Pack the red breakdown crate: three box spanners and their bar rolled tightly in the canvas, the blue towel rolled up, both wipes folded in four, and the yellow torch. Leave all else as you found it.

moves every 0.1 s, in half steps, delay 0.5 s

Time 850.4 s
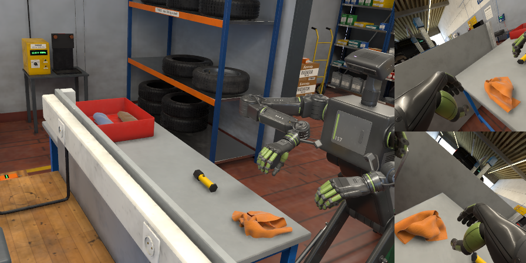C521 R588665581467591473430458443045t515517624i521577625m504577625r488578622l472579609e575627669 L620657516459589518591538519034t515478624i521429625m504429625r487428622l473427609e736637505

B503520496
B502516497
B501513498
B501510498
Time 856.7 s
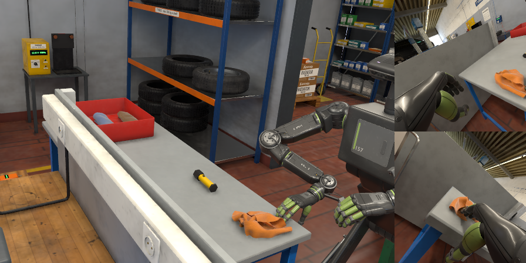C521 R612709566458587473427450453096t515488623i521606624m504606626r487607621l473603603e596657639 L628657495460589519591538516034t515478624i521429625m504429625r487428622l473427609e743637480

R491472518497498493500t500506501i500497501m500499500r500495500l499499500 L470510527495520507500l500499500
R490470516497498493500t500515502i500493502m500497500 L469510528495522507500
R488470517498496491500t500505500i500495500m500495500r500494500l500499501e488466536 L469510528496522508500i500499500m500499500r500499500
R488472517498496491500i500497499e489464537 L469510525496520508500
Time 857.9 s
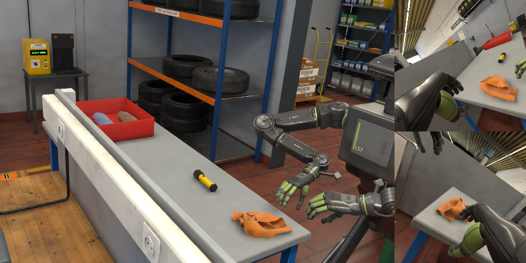C521 R611695576473591468423460451079t515501625i521596626m504594625r487593621l472594607e591644657 L611663508459586528585548479037t515479624i521427625m504427625r487427622l472425609e724648481

R452464529493492488500t500503500i500495500m500495500r500495500l500496500e538456588 L469526538500526510500
R450464530491492486500t500504500i500495500m500495500l500497500e545464584 L469524538502526512500
R452464529490492488500t500505500i500495500m500495500r500495500l500495500e545470574 L469524538503526510500
R452464529491492489500i500495500m500495500l500497500 L469524538503526510500
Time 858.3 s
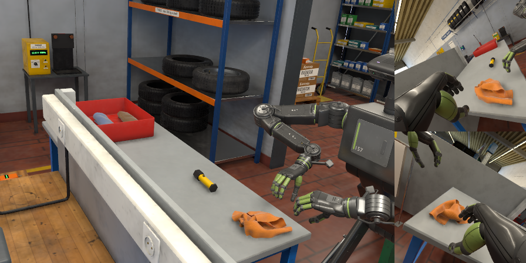C521 R607689579480591464422463450067t515508625i521589626m504591625r487589621l472590609e592635672 L605666513459585534579551466037t515479624i521427625m504427625r487427622l472424609e714655484

R452464529493490488500t500504500i500495500m500495500r500495500l500495500 L469524538502526512500
R453462528493490488500t500504500i500495500m500496500l500497500 L469524538500526510500
R453464528491492486500t500504500i500495500m500495500r500495500l500496500 L469524538502526509500
R455466527493492488500t500504500i500496500l500497500 L472524536502524509500
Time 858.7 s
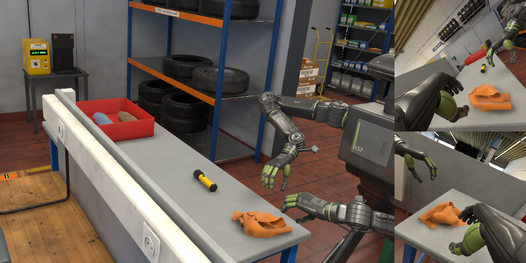C521 R596681586492590458422468447060t515509625i521584625m504584625r487583621l473585609e600626691 L597672523461581544565558450037t515479624i521427625m504427625r487427622l472424609e703662490

R456466525491492489500t500501500i500499500m499500500 L472522533500522510500
R474476516t500508499i500496499m500498499 L484514521501514507500
R494490505t500502500i500499500m500499500
R504496499t500504500i500498500m500498500 L504498499500502500500
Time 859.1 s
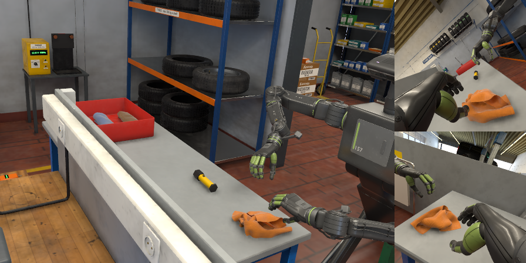C521 R585673592503587452423472443049t515514624i521578625m504578625r487578621l473580609e609622703 L590678531465577553549563440037t515479624i521427625m504427625r487427622l472424609e689665499

R506498498500500500500t500499500i500501500m500500501
Rt500499500i500501500
L503500500t500501501i500499500m500499500r500499500
L499506506501500502500
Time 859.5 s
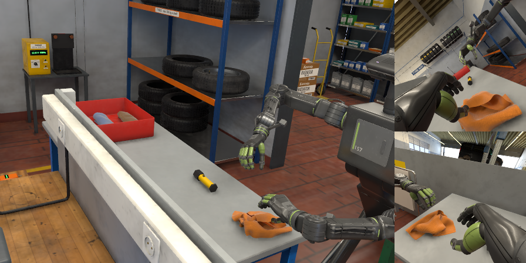C521 R576667597512584447423474441042t515518624i521575625m504576625r487575621l472577609e613621708 L584683539469574559535567434037t515479624i521427625m504427625r487427622l472424609e677664508

L496516514505502503500t500502500l500499500
Rm500500499 L494522518507504502500t500501500i500499500r500499500
L494524518507504502500i500499500m501499500r500499500l500498500
L493520516505504503500t500501500
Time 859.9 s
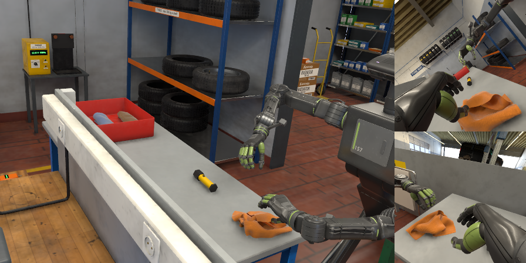C521 R576667597512584447423474441039t515520624i521574625m504574626r487575621l472577609e613621708 L584683538469574559534567434037t515479624i521427625m504427625r487427622l472424609e676663508

L493520516505504503500m500499500
L494518515
L496516514503502503500
L497512513
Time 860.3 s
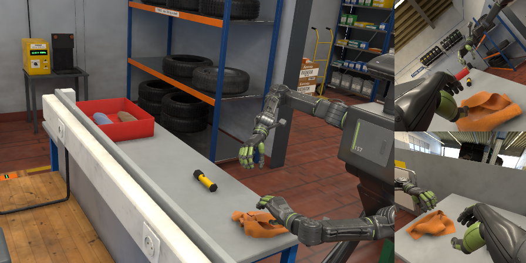C521 R576667597512584447423474441040t515520624i521574625m504574626r487575621l472577609e613621708 L583686541469572562532569436040t515481624i521426625m503426626r487426622l472423609e674664511

L497510513
L497508513
L496504511
L498500510
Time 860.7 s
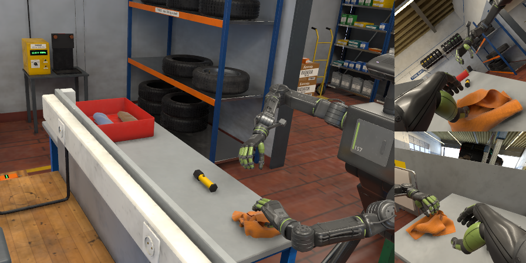C521 R576667597512584447423474441040t515519624i521574625m504574625r487575621l472577609e613621708 L580691545470569566529572438042t515482625i521425625m504425626r487425622l472422609e669663517

L499498511
L499498511
L499496511
L499492511
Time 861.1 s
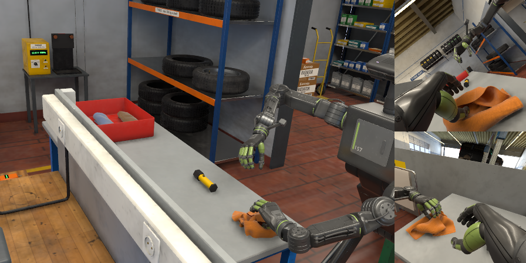C521 R576667597512584447423474441040t515519624i521574625m504574625r487575621l472577609e613621708 L579694548469568566528573438042t515482625i521425625m504425626r487425622l472422609e666663520

L499490511
L498490510
L499490508
L501488507
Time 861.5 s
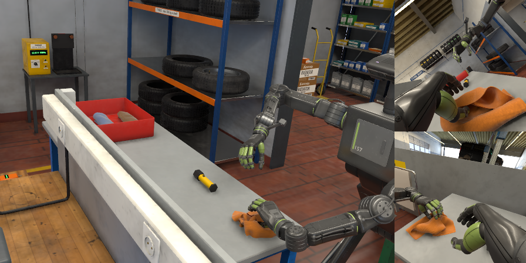C521 R576667597512584447423474441040t515519624i521574625m504574625r487575621l472577609e613621708 L578695550469568566528573438042t515482625i521425625m504425626r487425622l472422609e665662522

L501488507
L501486507
L501486507
L501488504
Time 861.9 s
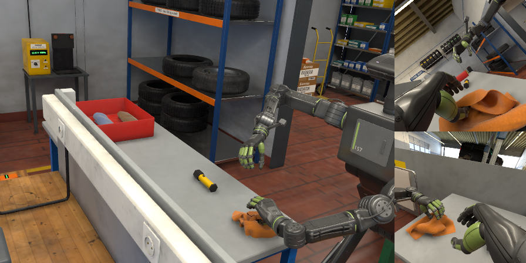C521 R576667597512584447423474441040t515519624i521574625m504574625r487575621l472577609e613621708 L577694552469568566528573438042t515482625i521425625m504425626r487425622l472422609e664662523

L501488504
L503490503
hold
hold
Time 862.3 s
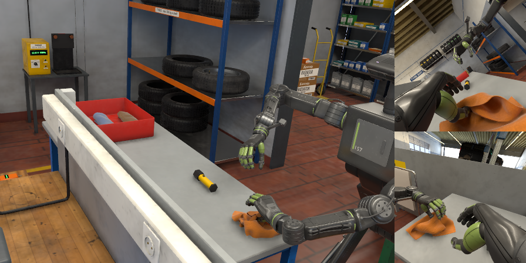C521 R576667597512584447423474441040t515519624i521574625m504574625r487575621l472577609e613621708 L576691554469568566528573438042t515482625i521425625m504425626r487425622l472422609e665663522

hold
hold
L504496499e497492497
Le499492496
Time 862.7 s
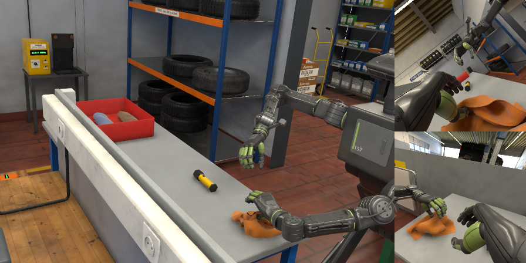C521 R576667597512584447423474441040t515519624i521574625m504574625r487575621l472577609e613621708 L575690555469568566528573438042t515482625i521425625m504425626r487425622l472422609e665663522

hold
hold
L504496499
hold
Lt500497500i500501500m500501500r500506500l500507500
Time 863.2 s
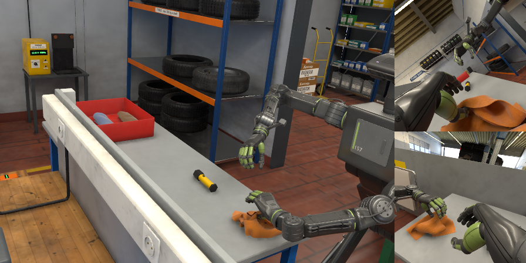C521 R576667597512584447423474441040t515519624i521574625m504574625r487575621l472577609e613621708 L575689555469568566528573438042t515482625i521425625m504425626r487425622l472422609e665663522

L504496499t501493499i500504499m500502499
L504494499t500497500i500501500m500501500
L505494496t501491498i500505499m500503499r500503500l500503500
L505494496t499500500i500499500m501500500l500501500
L504492499t500491498i500505499m500503499l500501500
L504494499t499500501i500503501m500504501
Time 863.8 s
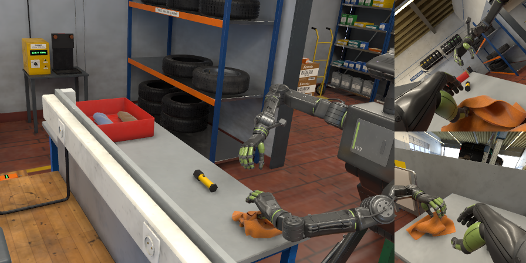C521 R576667597512584447423474441040t515519624i521574625m504574625r487575621l472577609e613621708 L575689555469568566528573438041t515482625i521425625m504425626r487426622l472423609e665662521

L503496497i500503501
L505496496t500500502i500503501m500504501r500502500l500502500
Lt500498500i500501500m500501500r500505500l500505500
L506498498t501490498i500506499m500503499r500506500l500506500
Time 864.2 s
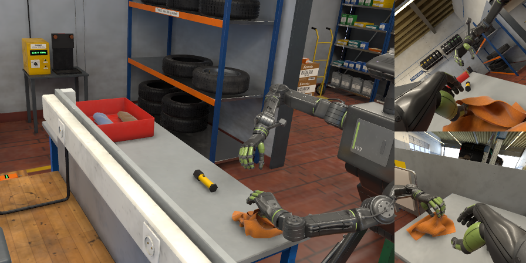C521 R576667597512584447423474441040t515519624i521574625m504574625r487575621l472577609e613621708 L576688554469568566528573438032t515475624i521429625m504427625r487432622l472430609e666662521

Lt500497499i500502499m500502499r500505500l500506500
L505500496t501492498i500506499m500503499
Lt500501501i500502500m500504500r501500500l501500500
L503500497t500497499i500502500m500501500r500501500l501500500
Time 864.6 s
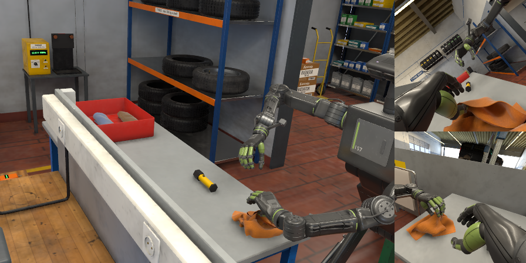C521 R576667597512584447423474441040t515519624i521574625m504574625r487575621l472577609e613621708 L576688554469568566528573438026t515473625i521433626m504432626r487433622l472431609e666662520

Lt499503502i500500501m500501501
L506500498t500498501i500503501m500504501r500503500l500503500
L506500498m500504500
L505500496t500496500i500506500m500506500r500504500l499504500
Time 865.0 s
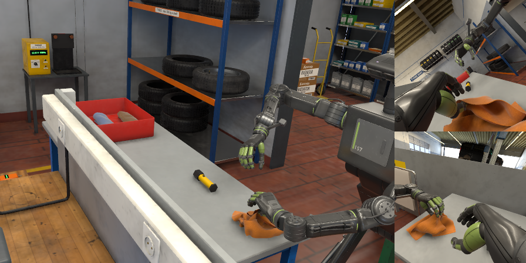C521 R576667597512584447423474441040t515519624i521574625m504574625r487575621l472577609e613621708 L576688553469568566528573438015t516466623i521437625m504435625r487439622l472437609e666662520

Lt500495499i500504499m500502499r500506500l499505500
L503500497t501489497i500506498m500503499l500505500
Lt500496500i500506500m500505500r500506500l500505500
L504498499i500503501r500506500l500505500
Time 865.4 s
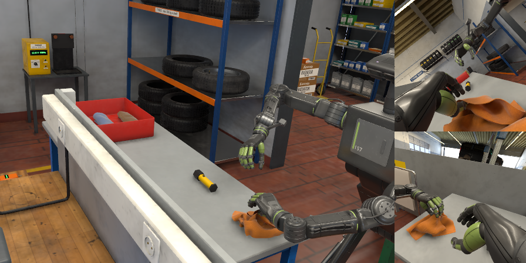C521 R576667597512584447423474441040t515519624i521574625m504574625r487575621l472577609e613621708 L576689553469568566528573438013t515466625i521439626m504438626r487440622l473438609e666662520

L504498499t499499501i500505500m500504500r500506500l500505500
Lt500496500i500507498m500505500l500505500
L504498499t500494500m500505500
Lt500493499m500505500
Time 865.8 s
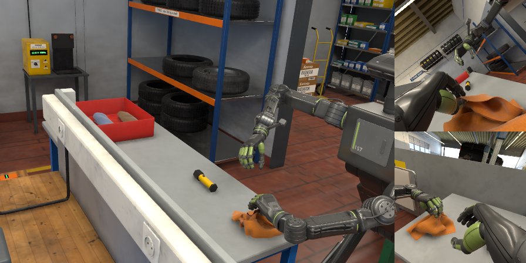C521 R576667597512584447423474441040t515519624i521574625m504574625r487575621l472577609e613621708 L577689553469568566528573438003t515461624i521445625m504442625r487445622l472443609e666662520

Lt500495498i499503499m500501499
Lt502483494i498510497m501505498
Lt503473488i498515494m501507496
Lt504468485i498518492m501509495
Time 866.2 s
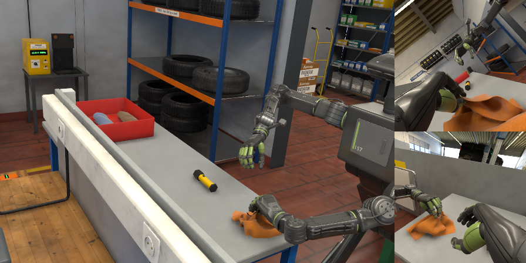C521 R576667597512584447423474441040t515519624i521574625m504574625r487575621l472577609e613621708 L577690552469568566528573438000t515461625i522447626m504448625r487452622l472450609e666662520

Li497518492
hold
hold
L503482500499496496500
L503466503498490494500
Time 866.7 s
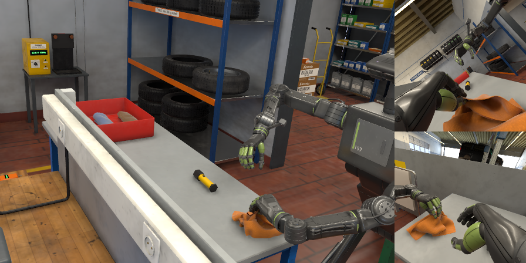C521 R576667597512584447423474441040t515519624i521574625m504574625r487575621l472577609e613621708 L577690552469568566528573438000t515459625i523449626m504449626r488452622l472451609e666662520

L503460503496488495500
R503496497 L503460503496488495500
R500496500499500498500 L503458503495488494500
R496494501 L503454503496484495500
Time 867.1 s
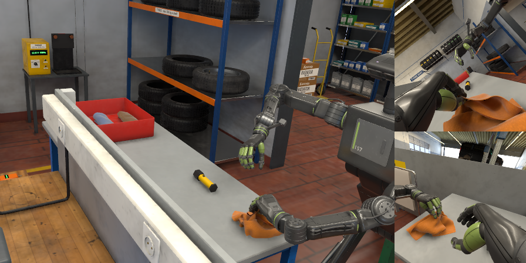C521 R576667597512584447423474441040t515519624i521574625m504574625r487575621l472577609e613621708 L577689552469568566529573438000t514458625i523449626m504449626r488452622l472451609e666662520

R494492502497500497500 L501450502499480496500e522492467
R491488502496500495500 L503446500499478496500
R485486504496500495500 L504440499499476496500
R481484505493500495500 L504438499501472494500
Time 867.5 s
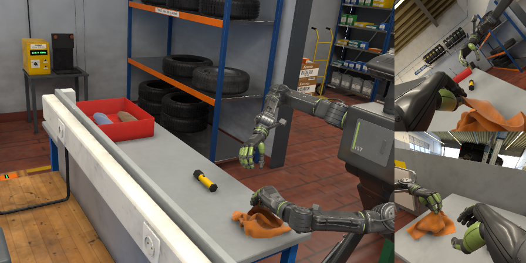C521 R576667597513584447423474441040t515519624i521574625m504574625r487575621l472577609e613620708 L576681553467572561538569439000t514458625i523448626m504449626r488452622l472451609e672665514

R480482504492500494500 L503434497501470494500
R478480505492500494500 L503434497502468496500
R480480504494500492500 L503434497502468496500
R481482505494500492500 L504434499502468496500
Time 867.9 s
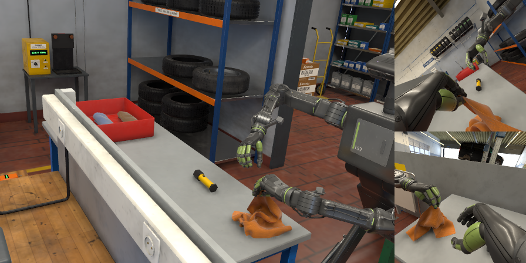C521 R574665597515582445422475442040t515519624i521574625m504574625r487575621l472577609e613620708 L576671553461575554549566444000t515458625i523448626m504449626r488452622l472451609e677663507

R481482505493500495500 L503434500502470496500
R479484506493500495500 L503434500502470496500
R483484504494500492500 L503436497502470496500
R487484503494500492500 L502438496503470497500
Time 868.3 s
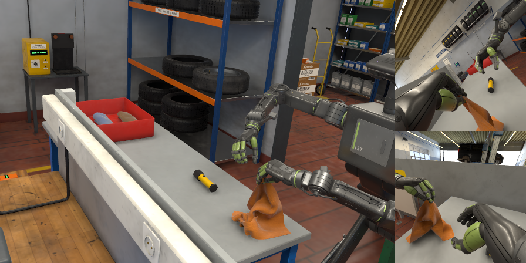C521 R569661598519578440421476443040t515519624i521574625m504574625r487575621l472577609e613620708 L576657552453576544563565457000t515457625i523448626m504449625r488452622l472451609e681656499

R488484502493500495500 L502440496502472499500e479484509
R491486502495500497500t500501500 L502442499501474502500e478482510
R493486501495500497500t500500501 L503440497500474503500
R494486499493500495500t500500501 L503440497500474503500m500508496
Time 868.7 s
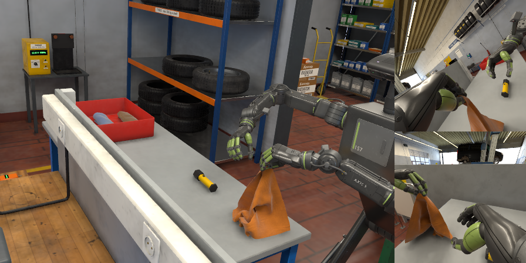C521 R564658600523574437420477444040t515519624i521574625m504574625r487575621l472577609e613620707 L576643552446577533573563473000t515457625i523448626m504449625r488453622l472451609e682644493

R494488499493500495500t500499500 L502444496503474503500
R494488499495500497500t500500499i500499500m500499500l500499500 L503444497503474503500
R496488501496500495500 L503442497500474503500
R494486502496500495500 L503442497500476503500
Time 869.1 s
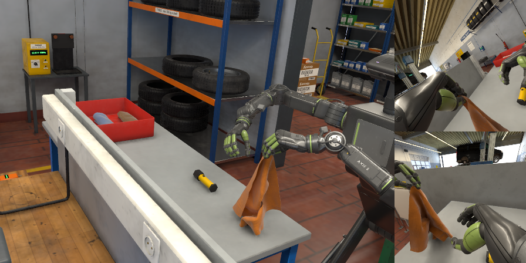C521 R561656600526570434419478445040t515520624i521574625m504574625r487575621l472577609e612620706 L575632551441577524577563488000t515457624i523448626m504450625r488453622l472451609e678641494

R493486501495500497500 L502444499501476504500
R494488499495500497500m500501500r500499500 L502444499501474504500
R494488499493500495500t500505500i500498500m500499500 L503444497500474503500e473450524
R494488499495500497500t500499500i500501500m500501500e495498494 L503448497501478502500
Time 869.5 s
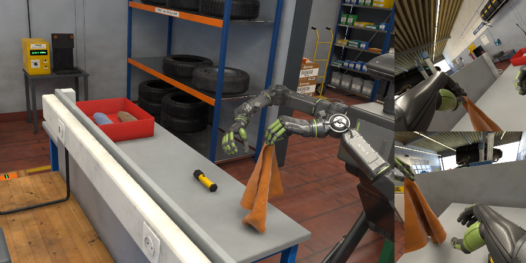C521 R559653600528566430419478446040t515519625i521574625m504574625r487575621l472577609e611621706 L575619550436575512576565504000t515457624i523448626m503450625r488453622l472451609e673637498

R498492501497500497500t500504500i500498500m500499500e496492495 L503466497501486502500
R502492499t500498500i500501500
hold
hold
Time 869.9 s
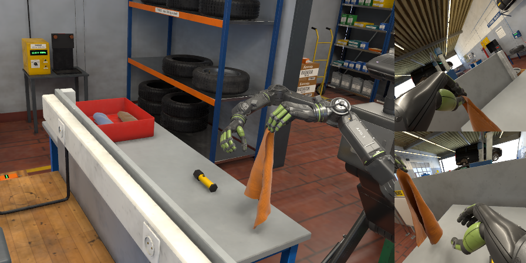C521 R557650600530562428418479447039t515520624i521573625m504574625r487574621l472576609e611621705 L575606549432573499572567520000t515457624i523448626m503450625r488453622l472451609e666629503

hold
L504498502
R504496499
R506496498 L503498500
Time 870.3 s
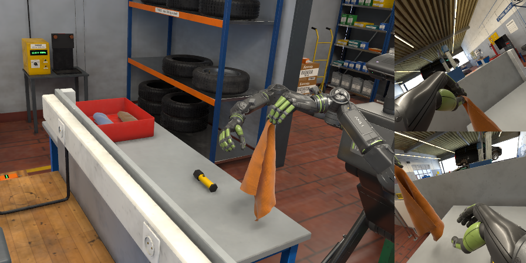C521 R556649601532560427417480447036t515521624i521572625m504573625r488574621l472576609e610620705 L575600549432573493569567526000t515457624i523448626m503450625r488453622l472451609e664622506

L503498500
hold
R504498499
hold
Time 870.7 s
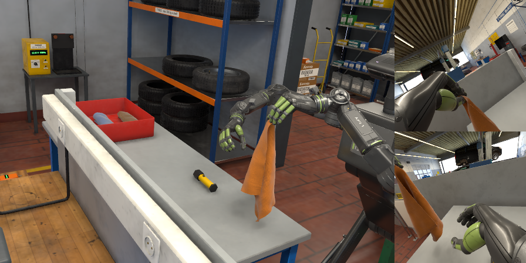C521 R556649601532560427417480447038t515520624i521573625m504573625r488574621l472576609e610620705 L575600549432573493569567526000t515457624i523448626m503450625r488453622l472451609e664622506

hold
hold
hold
hold
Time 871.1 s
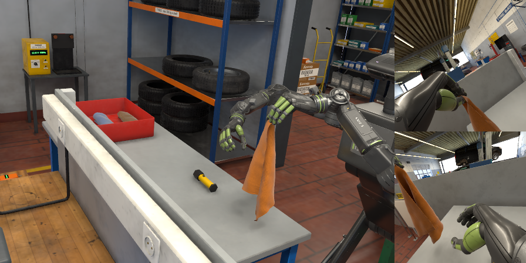C521 R556649600532560427417480447038t515520624i521573625m504573625r488574621l472576609e610620705 L574600549432573493569567526000t515457624i523448626m503450625r488453622l472451609e663622506

B500499500
B500494500
B501487500
B502480500
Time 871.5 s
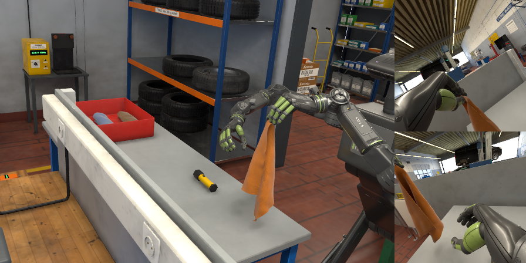C521 R556649600532560427417480447038t515520624i521573625m504573625r488574621l472576609e610620705 L575600549432573493569567526000t515457624i523448626m503450625r488453622l472451609e663622506

B503474500
B503468501
B503463501
B504458501
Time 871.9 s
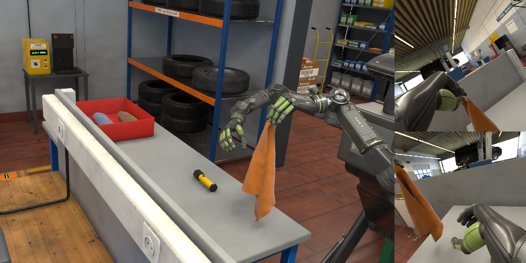C521 R556649601532560427417479447038t515520624i521573625m504573625r488574621l472576609e610620705 L574600550432573493569567526000t515457624i523448626m503450625r488453622l472451609e663622507

B504454500
B504451500
B505447501
B505443501
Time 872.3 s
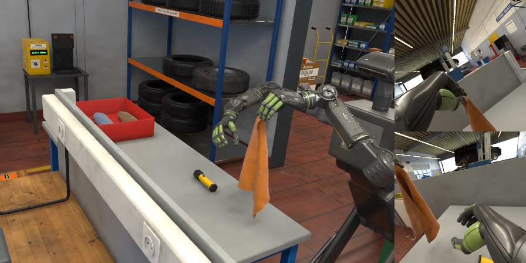C521 R548649611532560427417480447038t515520624i521573625m504573625r488574621l472576609e603620714 L566600560432573493569567526000t515457624i523448626m503450625r488453622l472451609e656622515

B505442501
B505441500
L504498499 B505441500
B505441501
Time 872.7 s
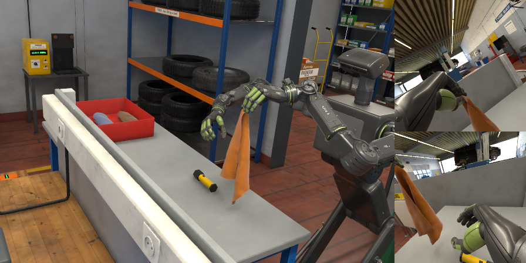C521 R536649627532560427418480447038t515520624i521573625m504573625r488574621l472576609e591620730 L554600576432573493569567526000t515457624i523448626m503450625r488453622l472451609e644622531

B505442501
B505445501
B505448501
L505498496500500500500 B505451501
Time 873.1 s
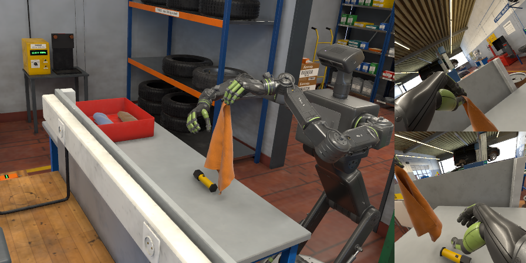C521 R520649648532560427418480447038t515520624i521573625m504573625r488574621l472576609e576620750 L538600597432573493569567526000t515457624i523448626m503450625r488453622l472451609e629622551

B504455500
B503459500
B503463501
B503469501
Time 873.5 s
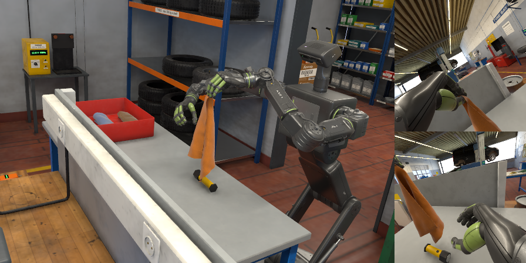C521 R505649668532560427418480447038t515520624i521573625m504573625r488574621l472576609e560620770 L523600617432573493569567527000t515457624i523448626m503450625r488453622l472451609e614622572

B502476500
B502482500
L508496494 B501488500
hold
